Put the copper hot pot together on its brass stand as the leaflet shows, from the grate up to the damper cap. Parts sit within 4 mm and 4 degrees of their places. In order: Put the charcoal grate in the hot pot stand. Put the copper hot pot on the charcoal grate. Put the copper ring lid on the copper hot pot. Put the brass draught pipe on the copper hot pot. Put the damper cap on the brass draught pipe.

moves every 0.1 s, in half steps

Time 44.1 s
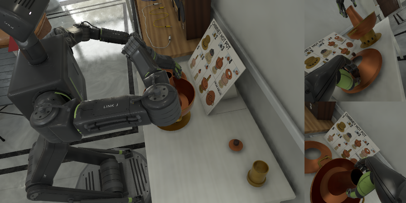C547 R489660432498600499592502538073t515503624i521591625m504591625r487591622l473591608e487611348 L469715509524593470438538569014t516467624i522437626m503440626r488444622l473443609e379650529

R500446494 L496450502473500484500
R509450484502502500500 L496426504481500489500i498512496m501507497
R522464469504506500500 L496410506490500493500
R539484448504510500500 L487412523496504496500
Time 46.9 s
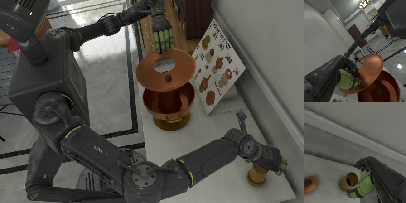C547 R565691344503598518599500484073t515503624i521591625m504591625r487592622l473591608e472629304 L486641453501587451489549587015t515468624i521435626m503440626r488444622l473443609e422642519

R507500490 L506508492496502498500
R500498498 L500500500
R498498498498500500500 Li499514495
R498498500
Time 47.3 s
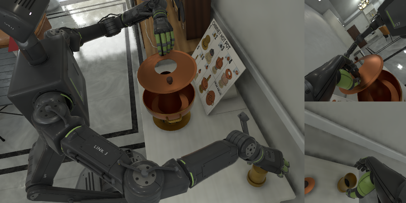C547 R566692342503598518598500483073t515503624i521591625m504591625r487592622l473591608e473629304 L487643452501587451490549586015t515468624i522435626m503440626r488444622l473443609e423642518

L498496502496500500500
hold
hold
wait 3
R496496502 L496496504
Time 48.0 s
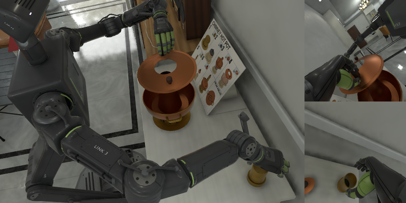C547 R567692343503598517598500482073t515503624i521591625m504591625r487592622l473591608e473629304 L487643452501587450490550586015t515468624i522436626m503440626r488444622l473443609e423643518

R496496504
hold
hold
hold
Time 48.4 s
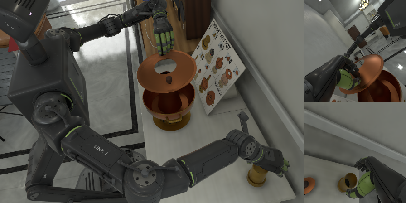C547 R566692343503598517598500482073t515503624i521591625m504591625r487592622l473591608e473629304 L487643452501587450490550586015t515468624i522436626m503440626r488444622l473443609e423643518

L498508502494500500500
L498526506492502504500
L495552510492504506500
L496574508490504507500
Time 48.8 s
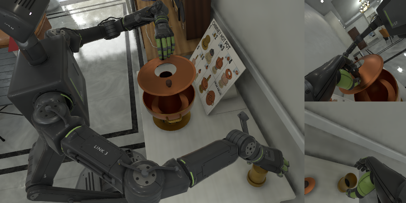C547 R566692343503598517598500482073t515503624i521591625m504591625r487592622l473591608e473629304 L487651453497585447490553584015t515468624i522436626m503440626r488444622l473443609e422646518

L498586506
L498586502
L498576502
L496564500
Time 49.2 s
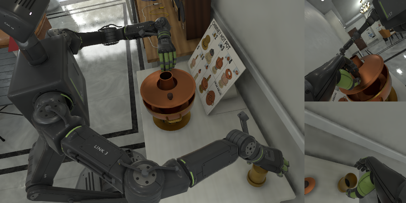C547 R566692343503598517598500482073t515503624i521591625m504591625r487592622l473591608e473629304 L487670454495584445489554583015t515468625i522436626m503440626r488444622l473443609e418654516

L496538500
L498516500t501485495
L498502502
hold
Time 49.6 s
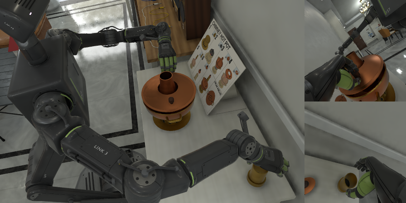C547 R566692343503598517598500482073t515503624i521591625m504591625r487592622l473591608e473629304 L487674453495584445489554583015t515468624i522436626m503440626r488444622l473443609e418656515

hold
hold
R496508500 L498502500496500500500
R494522500 L498508500
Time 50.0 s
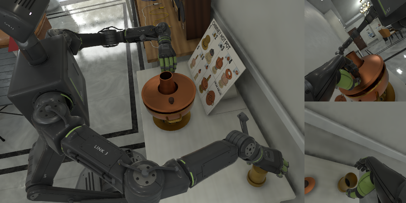C547 R566693343503598517598500482073t515503624i521591625m504591625r487592622l473591608e473629305 L487675453495583445489554583015t515468624i522436626m503440626r488444622l473443609e418656515

R494538498 L498510500
R496546500 L498510500
R496546500 L498512500
R498538502 L498512500
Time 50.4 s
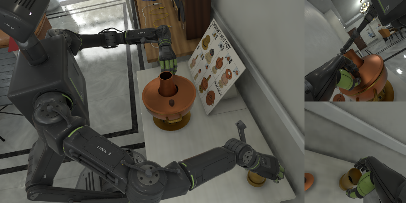C547 R566703342503598517598500483073t515503624i521591625m504591625r487592622l473591608e473633306 L487678453495583445489554583015t515468624i522436626m503441626r488444622l473443609e417658514

R498522502 L498506502
R496508500 L496500502
hold
hold
hold
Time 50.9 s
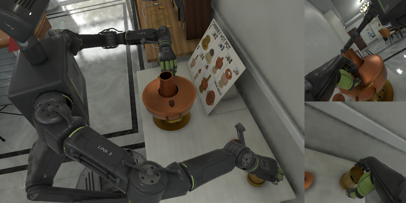C547 R566706342503598517598500482073t515503624i521591625m504591625r487592622l473591608e473635307 L487679453495583445489555583015t515468624i522435626m503440626r488444622l473443609e417658514

Rt500507500i500495500m500495500r500496500l500494501 L498502500500500500500t500493498i499507498m501504498
Rl500494501 Lt500501500i500501500m500501500
Rt500507500i500495500m500495500r500496500l500497500 Lt500503500i500498500m500498500r500498500l500498500
Rt500506500i500495500m500495500r500496500l499502499 Lt500505500i500496500m500496500r500495500l500495500
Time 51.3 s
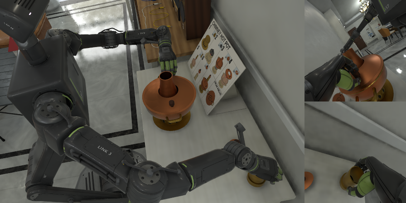C547 R566706342503598517598500482061t515510624i521586625m504586625r487587622l474583611e473635307 L487679453495584445489554583017t516468624i522433626m503438626r488443622l473442609e417658514

Ri500495500m500495500r500495500l499503498 Lt500509500i500493499m500489499r500488500l500489500
Rt500504500i500495500m500495500r500495500l499506498 Lt499510501i499493499m501489499r500490500
Rt500504500i500495500m500495500r500495500l499508498 Lt499511501i499499500m501494499r500491500l500491500
Rt500499500i500495500m500495500r500495500 Lt499510501i499502500m501500500l500494500
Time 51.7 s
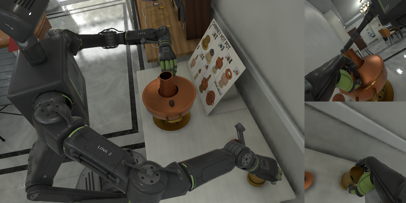C547 R566706342503598517598500482051t515514624i521580625m504580625r487582622l473585610e473635307 L487679453495583445489555583030t516472623i521427625m504428625r488432622l473431609e417658514

Ri500495500m500495500r500495500 Lt499510501i500503500m500502500
Ri500501500m500495500r500495500 Lt499510502
Ri500501500m500495500r500494500 Lt498510502i500501500
Rt500505500i500497499m500499499r500494500 Lt498510502
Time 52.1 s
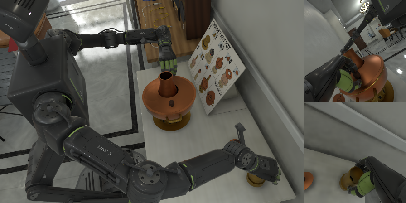C547 R566706342503598517598500482050t515512624i521579625m504575626r487574622l472590609e473635307 L487679453495583445489555583030t516475624i521430625m504430625r488430622l473428609e418658514

Rt501514499i500492499m500498499
Rt501522497i500489498m500496498l500499500
Rt501522497i499489499m500494499 Lt498510501
Rt501522496i499487498m500493498l500499500
Rr500499500l500498501 Lt498510501
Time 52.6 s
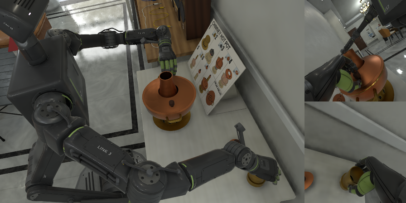C547 R566706342503598517598500482046t515515624i521577625m504576625r487571622l472589609e473635307 L487678453495583445489555583030t515475624i521430625m504430625r488430622l473428609e418658514

Rm500492498 Lt498511501
Rl500499500
Rl500501500
R498496502 Lt498517501i500495500m500495500r500494500l500494500
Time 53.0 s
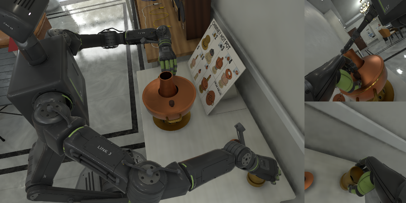C547 R566706342503598517598500482046t515515624i521577625m504576625r487570622l473586610e473635307 L487678453495583445489555583031t515476624i521430625m504430625r488430622l473428609e418658514

R498486502 L498500502t498518501
R498470502 L496492502t498518500i500496500r500496500l500496500
R493450510500494500500 L496478502t499515500
R483438519500486500500 L496462502500496500500
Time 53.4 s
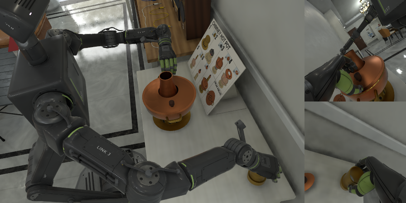C547 R565701343503598517599500484046t515515624i521577625m504576625r487570622l472588610e473633305 L487676453495583445489554583052t513492625i521425625m504425625r487424622l473422609e418657515

R468428536500478500500 L494442506500488498500t501495500
R453426547500474500500 L491432514500480496500t501489500e475484525
R446426559502470500500 L488434531502476496500t501489500
R446430563500468500500 L487446545502476496500t501493500
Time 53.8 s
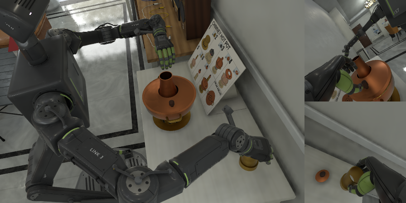C547 R557686353500598518600500503046t515515624i521577625m504576625r487570622l472588610e469627300 L486663456504584446479554582045t515485625i521425625m504425625r487424622l473422609e412653520

R446430565500468500500 L486458559502474496500
R446434565500470502500 L486472567500474496500
R444434565502470502500 L488484571500474496500
R444434567502468502500 L488492571502474496500
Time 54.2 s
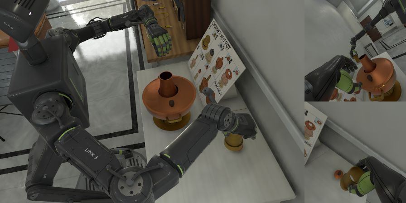C547 R545672367496598517597500526046t515516624i521577625m504576625r487570622l472588610e468622298 L484657470517584449465553577042t515482625i521425625m504425625r487424622l473422609e399647527

R444436565500468500500 L488498571502476496500
R444438565500470500500e509476511 L490502566502478496500e471492508
R444438567500470500500e513474515 L493504556502480496500e459484512
R444440567500470502500e515478519 L492504542502484496500e463478512
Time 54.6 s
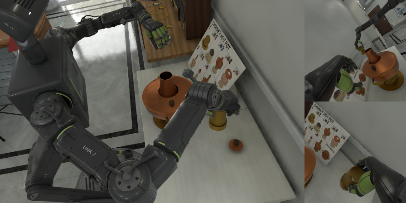C547 R532659381492599515588500547046t515516624i521577625m504576625r487570622l472588610e470617300 L482657485527585454454553571042t515482625i521425625m504425625r487424622l473422609e388644531

R442440567502468502500e517480523 L492500526502490498500e478486507
R442440567502468500500 L497498512e494496502
R442444567500470500500 Le500502500
R440446567500470502500 L498498500
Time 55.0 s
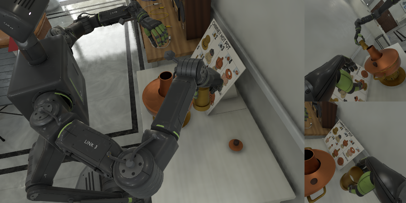C547 R520647396488598513574500567046t515516624i521577625m504576625r487570622l472588610e474613305 L482657489530585456452553570042t515482625i521425625m504425625r487424622l473422609e385642532

R440450569500470502500
R440452573502470500500 L498498500500498498500
R438458574502470500500
R434464574500468500500 L498498498500500500500
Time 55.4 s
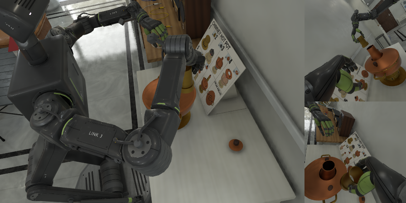C547 R506637412485598510557500582046t515516624i521577625m504576625r487570622l472588610e479609315 L482658489531585457451553569042t515482625i521425625m504425625r487424622l473422609e385642532

R433476576500468500500e523482557
R438486574502470500500 L498498498
R444496565502476500500
R455502549500480500500
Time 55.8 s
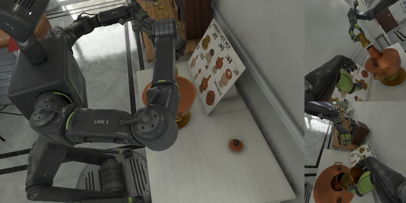C547 R494634426484598507540500592046t515516624i521577625m504576625r487570622l472588610e484606328 L482658489531585456451553569042t515482625i521425625m504425625r487424622l473422609e385642532

R474502527500488502500
R489500509
R496498500502498500500
hold
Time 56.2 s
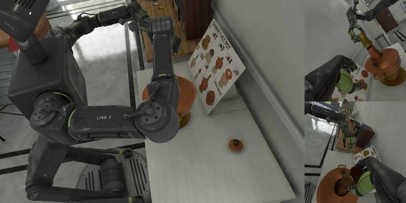C547 R489635432483598505532501595046t515516624i521577625m504576625r487570622l472588610e485606332 L482658489531585456451553569042t515482625i521425625m504425625r487424622l473422609e385642532

R498496498
hold
hold
R498498498
hold
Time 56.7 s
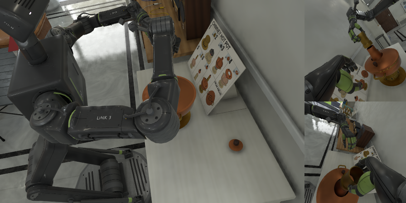C547 R489635432483598506532500595046t515516624i521577625m504576625r487570622l472588610e485607332 L482658489531585456451553569042t515482625i521425625m504425625r487424622l473422609e385642532

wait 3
R498496496 L498498496
R498498494 L498498494
hold
hold
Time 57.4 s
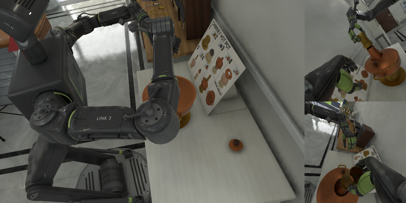C547 R489635431483598506532500595046t515516624i521577625m504576625r487570622l472588610e485607332 L482658488531585456451553569042t515482625i521425625m504425625r487424622l473422609e385642532

Rt500521496m501493499
hold
R500500496
R500506494
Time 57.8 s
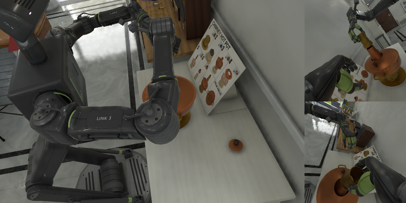C547 R489636431483598506532500595046t513516624i521577625m504576626r487570622l472588610e485607332 L482658488531585456451553569042t515482625i521425625m504425625r487424622l473422609e385642532

R500512492
R500512494502500498500
R498512496
R498512498t503520496
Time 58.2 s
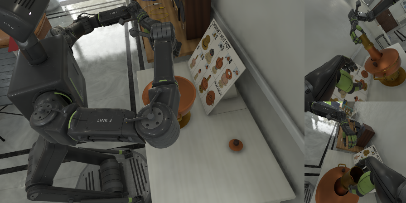C547 R490639431484598506532499595046t513516624i521577625m504576626r487570622l472588610e485609330 L482658488531585456451553569042t515482625i521425625m504425625r487424622l473422609e385642532

R498516498
R498522498
R498520496
R498510496
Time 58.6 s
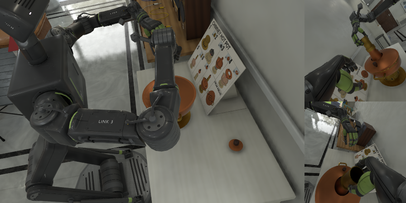C547 R490644431484598506532499595046t514516624i521577625m504576626r487570622l472588610e485611330 L482658488531585456451553569042t515482625i521425625m504425625r487424622l473422609e385642532

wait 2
R498500498t501510499i500493499m500496499
Rt500499500i500499500m500499500l500501500
Rt500498500i500502500m500502500r500502500l500502499
Rt500496500i500504500m500505500r500505500l500504499
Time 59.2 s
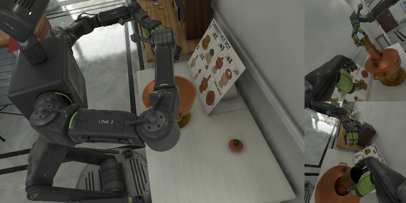C547 R490644431484598506532499595051t514513624i521579625m504578626r487571622l472589609e485612330 L482658488531585456451553569042t515482625i521425625m504425625r487424622l473422609e385642532

Rt500493500i500509500m500510500r500513500l500507497
Ri500507500r500514500l500504499
Rt501497500m500504500l500501500
Rl500496502
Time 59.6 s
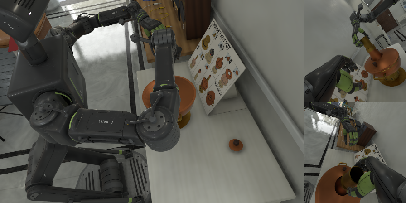C547 R490644431484598506532499595064t515507624i521586625m504586626r487586622l472594608e485612330 L482658488531585456451553569042t515482625i521425625m504425625r487424622l473422609e385642532

Rl500494502
Ri500499500l500496501
hold
hold
R498484498
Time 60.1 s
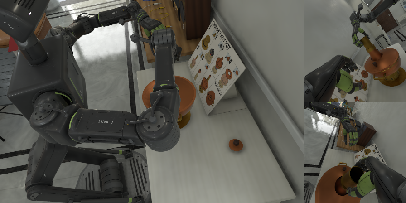C547 R490644431483598506532499595064t515507624i521586625m504586626r487586622l472589609e485612330 L482658488531585456451553569042t515482625i521425625m504425625r487424622l473422609e385642532

R498468498
R500452496500502500500
R504444492500504500500e496468502
R523462477500510500500
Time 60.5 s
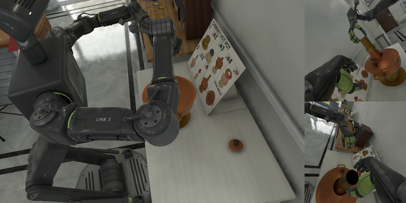C547 R491634430484598507534499594064t515507624i521586625m504586626r487586622l472589609e484607330 L482658488531585456451553569042t515482625i521425625m504425625r487424622l473422609e385642532

R546490461500516500500
R563522448502522500500
R570546442502526500500
R568560442500526500500
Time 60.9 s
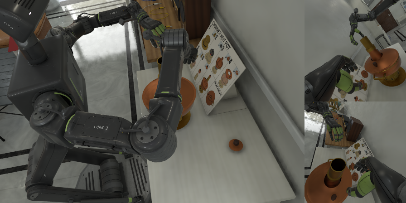C547 R505640419485598510550499587064t515507624i521585625m504586626r487586622l472589609e482610322 L482658488531585456451553569042t515482625i521425625m504425625r487424622l473422609e385642532

R563566444500526498500
R561570448500528498500
R559572449500528498500
R559574449502528498500e488528473
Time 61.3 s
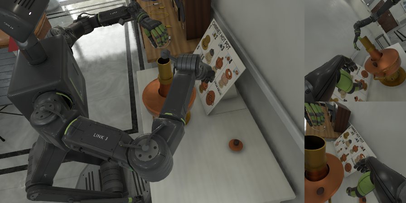C547 R519656408488598513567498575064t515507624i521585625m504586626r487586622l472589609e479617314 L482658488531585456451553569042t515482625i521425625m504425625r487424622l473422609e385642532

R559574449502528498500e487526477
R557574449500526498500e489528481
R555576449500526500500e493532490
R555578451502528500500e494532494
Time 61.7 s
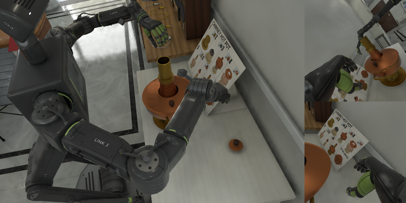C547 R532673398491598516580498560064t515507624i521585625m504586626r487586622l472589609e477623310 L482657488531585456451553569042t515482625i521425625m504425625r487424622l473422609e385642532

R555578453502528498500e496530498
R555578451500526498500
R557576451500526498500
R555576453500528498500
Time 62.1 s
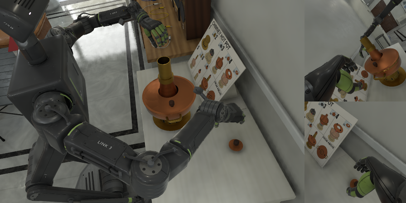C547 R544688389494598518590497544064t515507624i521585625m504586626r487586622l472589609e476630310 L482658488531585456451553569042t515482625i521425625m504425625r487424622l473422609e385642532

R555574455500528498500
R548560461500522498500
R538546470500516498500
R521526481500512498500
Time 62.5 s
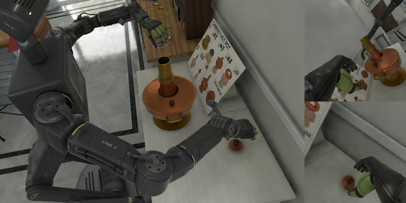C547 R555703380498598519596497528064t515507624i521585625m504586626r487586622l472589609e477636314 L482658488531585456451553569042t515482625i521425625m504425625r487424622l473422609e385642532

R508510492
hold
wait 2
R498498498
R498500498t500507500i500494500m500494499r500494500l500493500
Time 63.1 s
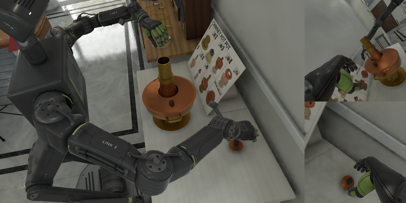C547 R556704380499598519596496526063t515508624i521585625m504586626r487586622l472588609e477637315 L482658488531585456451553569042t515482625i521425625m504425625r487424622l473422609e385642532

R498506498t500513500i500488500m500488499r500488500l500487500
R498512500t500508500i500492500m500492500r500492500l500493500
R496524500t500506500i500498500m500499500r500495500l500496500
R496536500t500502500i500497500m500497500r500497500l500497500
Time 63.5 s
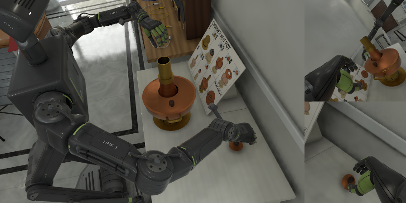C547 R556708379499598519596496526044t515518624i521576625m504577625r487576622l472578609e477639316 L482658488531585456451553569042t515482625i521425625m504425625r487424622l473422609e385642532

R498538500t500503500m500496500
R498534500t500504500m500498500
R498522498t501513498i500493499m500497499
R498510498t500503500i500497500m500498500
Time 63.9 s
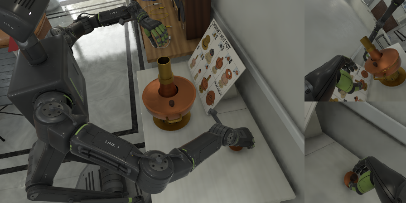C547 R556715379499598519596496526030t516527623i521570625m504573625r487574622l472575609e477642318 L482658488531585456451553569042t515482625i521425625m504425625r487424622l473422609e385642532

R498504500t499497500i500501500m500499500
hold
hold
R498498498i500501500
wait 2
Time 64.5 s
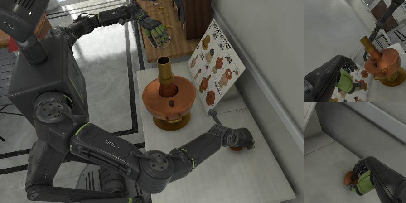C547 R556716379499598519596496526037t515521624i521573625m504572625r487574622l472575609e477643318 L482658488531585456451553569042t515482625i521425625m504425625r487424622l473422609e385642532

Rt500504500i500495500m500496500r500494500l500495500
hold
Ri500495500m500496500r500494500l500495500
Rt500503500i500495500m500496500r500494500l500495500
